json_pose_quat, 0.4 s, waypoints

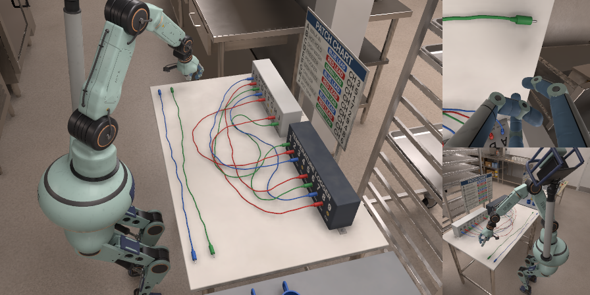R 361 403 81, 21 37 -90, 42 80 43, 29, tips 0 28 102, 17 10 147, -17 9 146. Base. Camera 131 -1050 1037, 18 71 -68, 97 -24 0
{"arm": {"position": [0.361, 0.403, 0.081], "rotation": [0.057, 0.234, 0.947, 0.211], "gripper": 0.029, "thumb": [0.000, 0.028, 0.102], "index": [0.017, 0.010, 0.147], "middle": [-0.017, 0.009, 0.146]}, "base": [0.000, 0.000, 0.000]}

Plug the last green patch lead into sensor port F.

{"arm": {"position": [0.285, 0.413, 0.070], "rotation": [0.016, 0.057, 0.974, 0.218]}}
